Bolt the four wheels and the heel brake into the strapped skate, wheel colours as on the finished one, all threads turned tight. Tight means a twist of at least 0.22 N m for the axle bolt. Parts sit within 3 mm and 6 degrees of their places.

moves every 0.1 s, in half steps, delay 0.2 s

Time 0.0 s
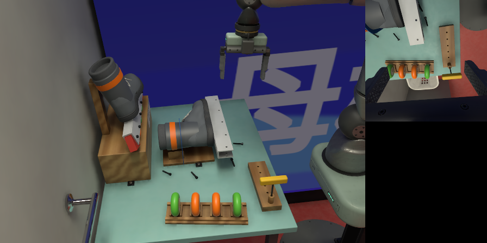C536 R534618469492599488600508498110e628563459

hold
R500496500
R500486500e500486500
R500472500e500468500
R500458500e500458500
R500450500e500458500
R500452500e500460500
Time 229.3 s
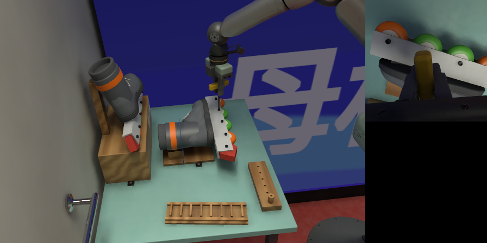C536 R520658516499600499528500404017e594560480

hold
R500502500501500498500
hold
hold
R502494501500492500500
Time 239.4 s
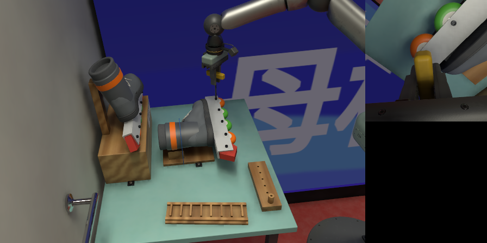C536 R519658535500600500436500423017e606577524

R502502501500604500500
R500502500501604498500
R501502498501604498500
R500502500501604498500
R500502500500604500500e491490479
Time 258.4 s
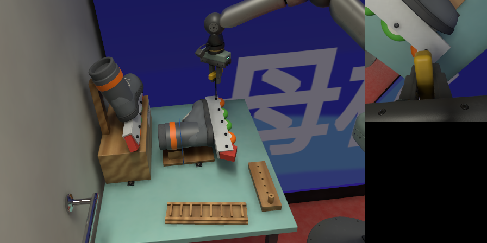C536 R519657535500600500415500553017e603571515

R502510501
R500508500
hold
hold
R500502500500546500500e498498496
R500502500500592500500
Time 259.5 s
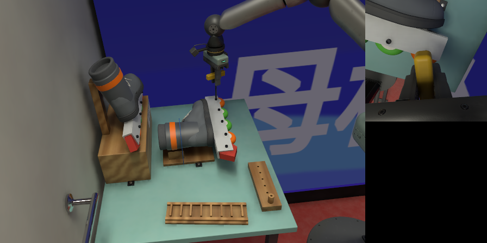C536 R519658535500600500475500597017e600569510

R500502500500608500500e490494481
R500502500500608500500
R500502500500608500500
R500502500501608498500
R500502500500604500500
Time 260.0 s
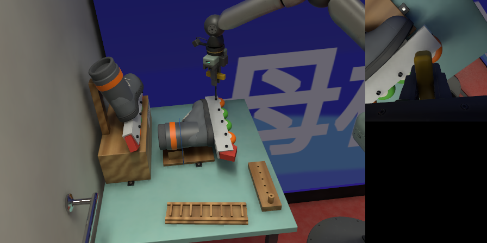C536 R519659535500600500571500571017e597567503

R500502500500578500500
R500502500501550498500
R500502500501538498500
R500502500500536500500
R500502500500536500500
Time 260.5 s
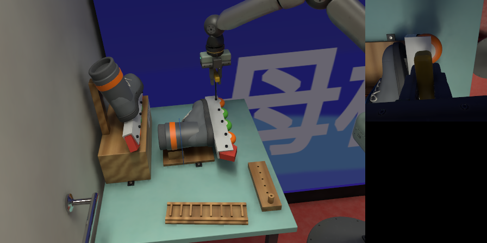C536 R519659535500600500600500504017e594567498

R502502501500534500500
R502502501500522500500
hold
hold
R500502500501494498500
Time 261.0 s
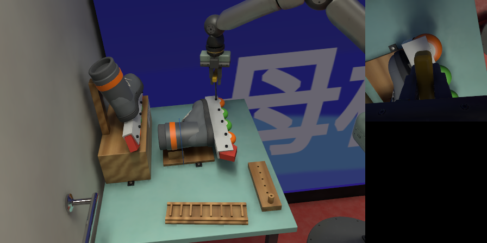C536 R519659535500600499598500479017e594566496

R500502500501488498500
R500498500500490500500
R502492501
R502486501
R500486500501492498500
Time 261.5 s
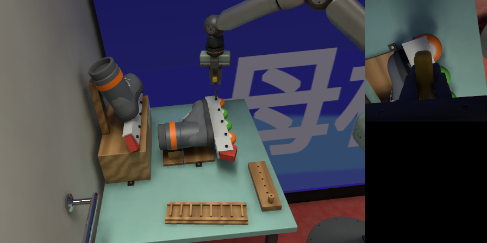C536 R519658535500600500599500484017e594566497

R498492499501452498500e508500515
R498498499500412500500
R503500503499396502500
R501500498500392500500
R500500500500390500500
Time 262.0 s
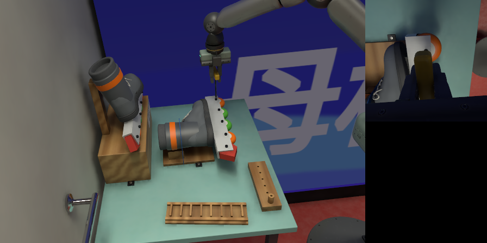C536 R519656535500600500596500530017e597566501

R499500502498392499500
R499500502498392499500
R500498497500400500500
R503486484500436500500
R510474467500472500500
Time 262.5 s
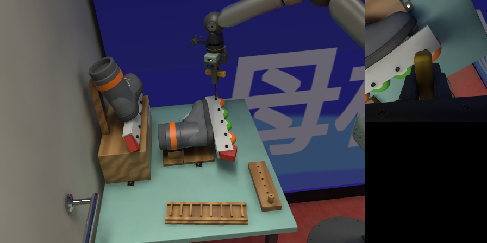C536 R519656535500600500523500597017e599567507

R517468443500474500500e528462482
R520468425500458500500e534458479
R523474422500446500500
R521480423500442500500
R519486429498440499500
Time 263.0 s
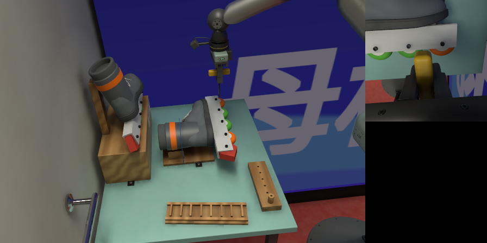C536 R523649521500600500482500598017e607558502

R519488429498438499500
R521492426500438500500
R521494426500438500500
R519496429498440499500
R519498429498440499500
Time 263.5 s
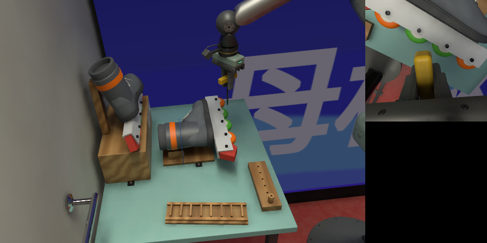C536 R529646500500600500430500571017e612551497

R521498426500438500500e512490492
R521500426500438500500
R519500426500440500500
R519500426498440499500
R520500428498438499500
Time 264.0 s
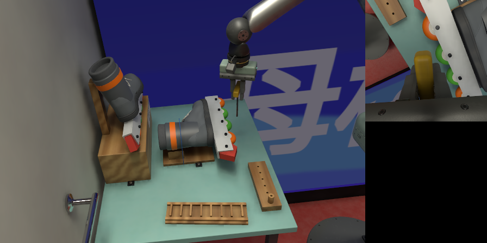C536 R534645480500600500402500519017e615548494

R520500428500438500500
R520502425500438500500
R520504425500438500500
R519508429498440499500e489508501
R520512430498440499500e483512504
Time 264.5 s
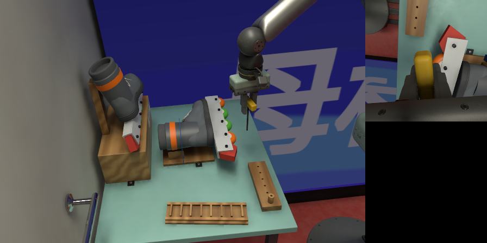C536 R540646459500600501408500460017e615547491

R520518430499440502500e479512500
R520524430499438502500
R518530433500438500500
R517538438498440499500
R515544439498440499500
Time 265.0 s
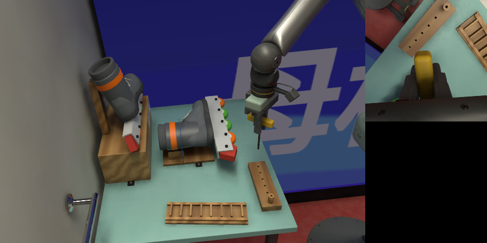C536 R545650440500600500447500415017e608552490

R514550444500440500500
R516558442500448500500
R516560442500458500500
R512554458499476502500
R507542477499492502500
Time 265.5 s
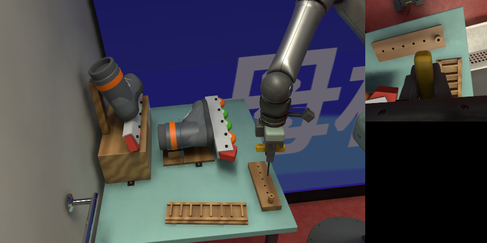C536 R550665423501600500498500400017e594561486

R502522491
R501506498500500500500
hold
hold
hold
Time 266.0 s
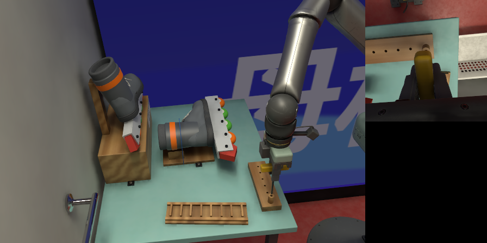C536 R551672419500600500506500400017e591564484

R500500500
hold
R498504499
R498508499
R500510500
R500510500
R500510500
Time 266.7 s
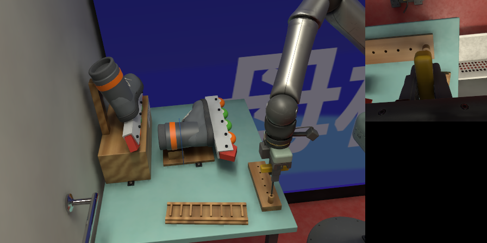C536 R551673419500600500506500400017e590565483

R500510500
R500510500
R500512500
R500512500
R500510500
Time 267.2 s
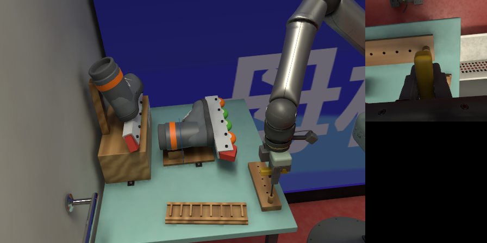C536 R551676419500600500506500400017e589566483

R500510500
R500510500
R500512500
R500512500
R500510500
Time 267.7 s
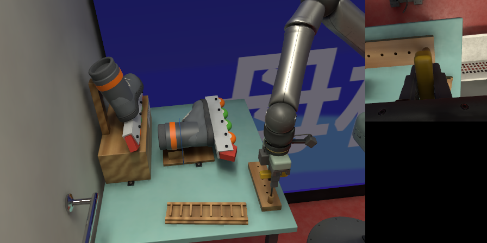C536 R551679419500600500506500400017e587568482

R500510500
R500510500
R500510500
R500510500
R500512500
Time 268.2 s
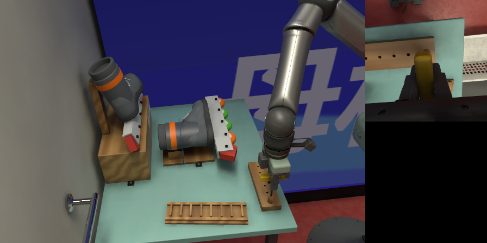C536 R551683419500600500506500400017e586569482

R500512500
R500510500e493510502
R500506500
hold
hold
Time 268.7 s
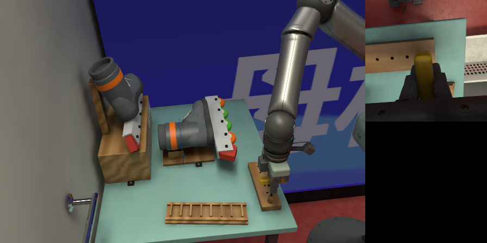C536 R551686419500600500506500400017e584571482

R500500500500500500540
R500500500500500500540
R500500500500500500538
hold
R500498500
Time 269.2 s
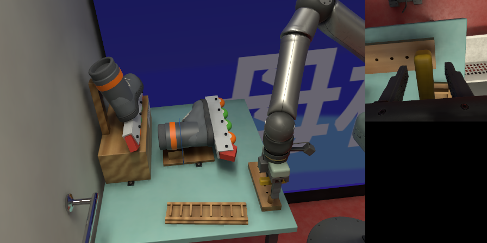C536 R551686419500600500506500400057e584571482

R500484500
R500466500
R500444500
R503428500
R512420505
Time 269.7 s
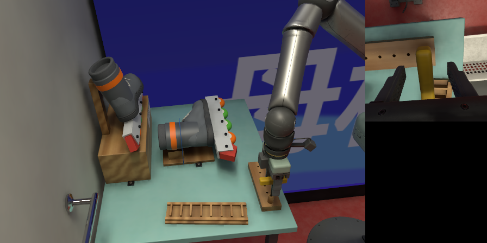C536 R551678419500600500506500400060e588567483

R523418510
R531424513
R534434513e551462520
R529448512
R519462509
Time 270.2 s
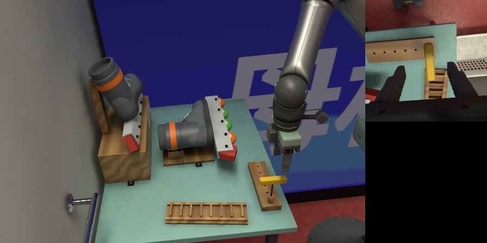C536 R558657421500600500506500400060e602555487

R510480504
R504494501
hold
hold
hold
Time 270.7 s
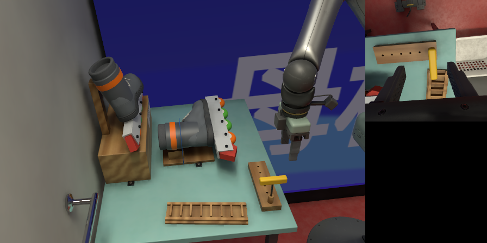C536 R560652422500600500506500400060e607552489

hold
hold
hold
hold
hold
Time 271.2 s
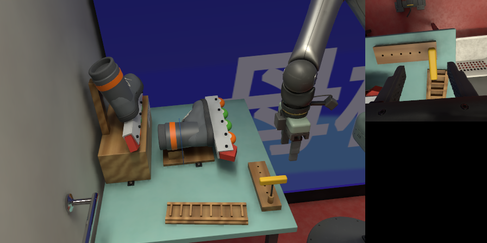C536 R560652422500600500506500400060e607552489

hold
hold
hold
hold
hold
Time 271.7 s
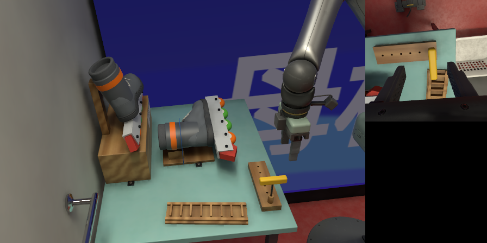C536 R560652422500600500506500400060e606552489

done
